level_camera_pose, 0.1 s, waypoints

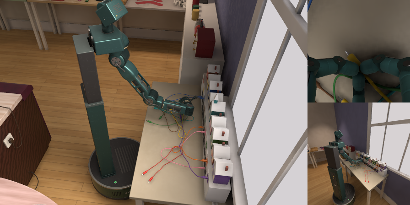R 243 1290 1364, -3 83 55, 4 56 -83, 5, tips 0 -9 134, 10 6 137, -10 6 137. Base. Camera 1309, 1 67 74, 100 -2 0
R561823591497583555504556417005t500500500i500500500m500500500 B500500500

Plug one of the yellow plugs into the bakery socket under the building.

R561820591496583556505556417000t500503499i491495493m509495493 B499500500
